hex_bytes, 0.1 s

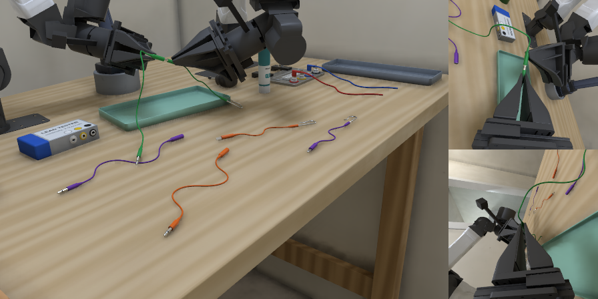R -134 145 751, 89 18 -43, -31 91 -27, 5. L -85 156 766, -90 44 -7, -32 -52 79, 5. Camera 266, -2 40 92, 100 4 0

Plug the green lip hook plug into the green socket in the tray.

800800800800800800FFF800800800800800800FFF
